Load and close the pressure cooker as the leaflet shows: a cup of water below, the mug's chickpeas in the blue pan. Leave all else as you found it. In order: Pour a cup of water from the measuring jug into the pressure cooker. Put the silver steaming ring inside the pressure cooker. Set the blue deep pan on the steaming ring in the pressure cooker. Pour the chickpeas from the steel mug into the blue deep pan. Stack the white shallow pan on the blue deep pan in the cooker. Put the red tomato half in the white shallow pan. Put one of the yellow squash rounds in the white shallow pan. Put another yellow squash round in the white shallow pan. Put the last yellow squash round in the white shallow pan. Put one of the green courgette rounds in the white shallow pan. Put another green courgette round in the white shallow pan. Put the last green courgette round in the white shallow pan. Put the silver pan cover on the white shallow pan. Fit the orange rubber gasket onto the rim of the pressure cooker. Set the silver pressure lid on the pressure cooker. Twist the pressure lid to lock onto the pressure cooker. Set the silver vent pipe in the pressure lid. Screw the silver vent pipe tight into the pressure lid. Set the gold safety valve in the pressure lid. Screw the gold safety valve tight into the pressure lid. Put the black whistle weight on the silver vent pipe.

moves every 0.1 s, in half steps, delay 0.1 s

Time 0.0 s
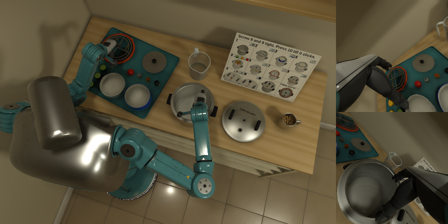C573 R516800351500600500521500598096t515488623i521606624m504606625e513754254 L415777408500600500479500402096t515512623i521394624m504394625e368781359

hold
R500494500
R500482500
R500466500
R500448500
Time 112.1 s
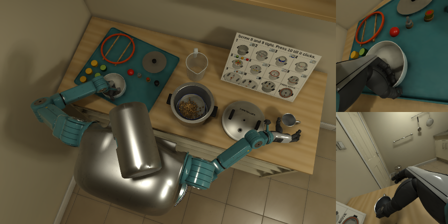C573 R627809327554545571580500439092t515493624i521601625m504600625e523806268 L398845383505593462510462408004t514484624i520466603m505465601e341769337

Lt501482500
Lt501481499
R500500500 Lt501479497i500502500
Li499504499m500501499
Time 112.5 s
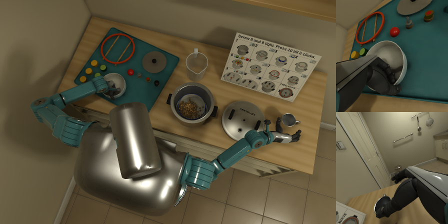C573 R627809327554545571580500439092t515493624i521601625m504600625e523806268 L398844382505593463510462408000t515476625i520465603m505464601e341769337

Lt502479497i499506498m500502498
Li499504498m500503497
Lm500503496
Lt502482497m501503496
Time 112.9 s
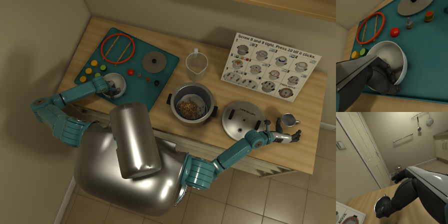C573 R627809327554545571580500439092t515493624i521601625m504600625e523806268 L398844383505593463510463408000t514477626i519465604m505464601e341769336

hold
hold
L499492502
L499476502
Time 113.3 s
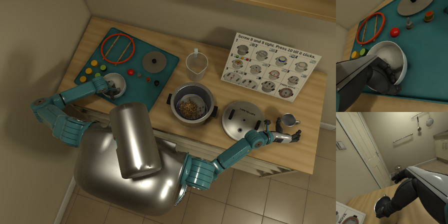C573 R627809327554545571580500439092t515493624i521601625m504600625e523806268 L398844383505593463510463408000t514476626i519465604m506465599e341768336

L501450503
L502426501t501483497m499500503
L507406499500504500500t500482497
L519394497500510500500t498482496m499501503e490458518
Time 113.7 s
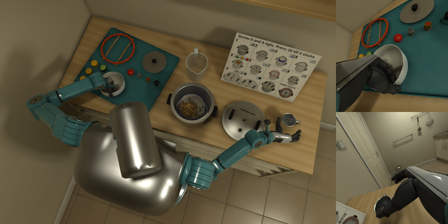C573 R627809327554545571580500439092t515493624i521601625m504600625e523806268 L398832383505593463510463408000t514476626i519464605m505464601e339764337

L539400490499520502500m499502502
L559410488499530502500t498482496m499503500
L572422484500536500500m500505497
L576432484500538500500
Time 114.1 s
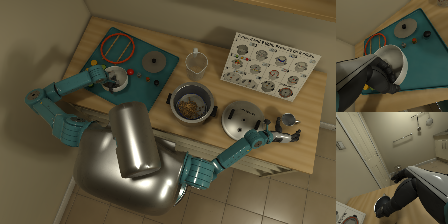C573 R627809327554545571580500439092t515493624i521601625m504600625e523806268 L407812381498593463494463407000t512476626i519464606m504463604e340760342

L579440481500538500500
L579444481498538499500
L579452481500538500500
L579460483500538500500e567498554
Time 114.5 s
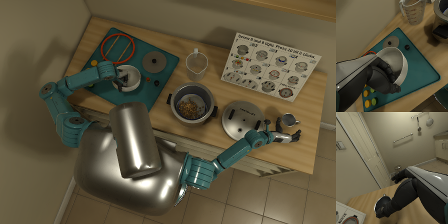C573 R627809327554545571580500439092t515493624i521601625m504600625e523806268 L423799377488593464469462413000t512477626i520464606m505463604e351764353

L579468481500540500500e565486553
L579474483500540500500e563480548
L579482481501538498500e563480541
L579490481501536498500e567490532
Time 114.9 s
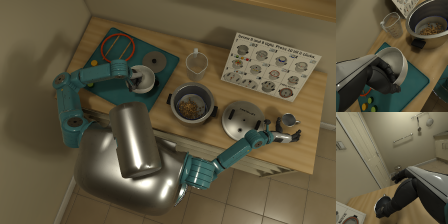C573 R627809327554545571580500439092t515493624i521601625m504600625e523806268 L440793373477593470445462425000t512477626i520464606m505463604e366762363

L577496480498538499500e572500525
L577498480500538500500
L577498480501538498500
L577498480501538498500
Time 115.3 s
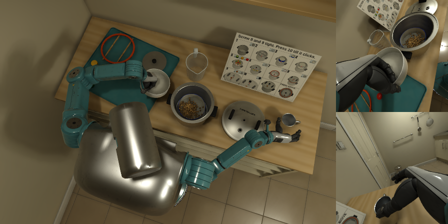C573 R627809327554545571579500439092t515493624i521601625m504600625e523806268 L456792369470593477427462443000t512477626i520464606m505463604e381761369

L577500480501538498500
L577500480501540498500
L577500480501540498500
L577500480501538498500
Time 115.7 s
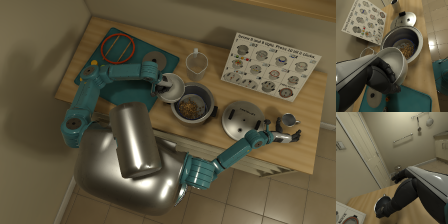C573 R627809327554545571579500439092t515493624i521601625m504600625e523806268 L472792366465593486414462467000t512477626i520464606m505463604e397761371

L576500479501538498500
L575500481501538498500
L568500483500534500500
L558498485500528500500
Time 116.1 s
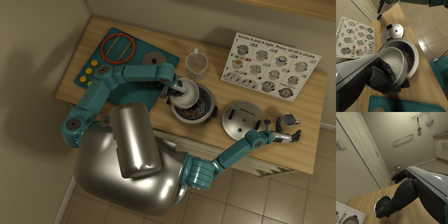C573 R627809327554545571579500439092t515493624i521601625m504600625e523806268 L488793362463593497408462492000t512477626i520464606m505463604e413758370

L541498489501520498500
L526500494501514498500
L512500496
hold
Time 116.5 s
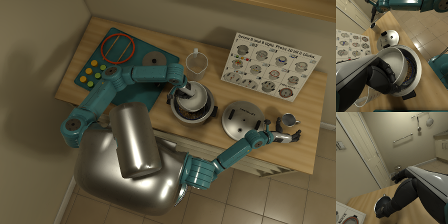C573 R627809327554545571580500439092t515493624i521601625m504600625e523806268 L496793360462593502408462505000t512477626i520464606m505463604e423756368

hold
hold
hold
L504508495
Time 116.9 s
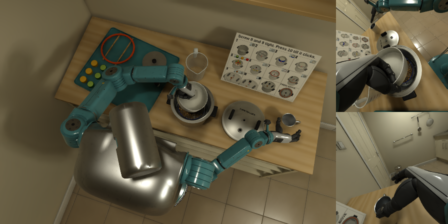C573 R627809327554545571580500439092t515493624i521601625m504600625e523806268 L496793360462593502407462505000t512477626i520464606m505463604e423756368

L510522491
L513542490
L512560492
L510572496
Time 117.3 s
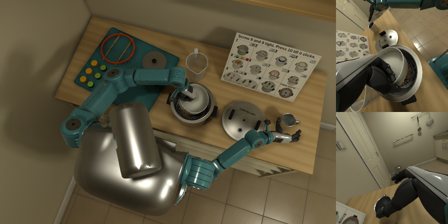C573 R627809327554545571580500439092t515493624i521601625m504600625e523806268 L498801358462593502408462504000t512477626i520464606m505463604e424760366

L507574499499500497500
L502568501
L499560502501500498500
L497548503
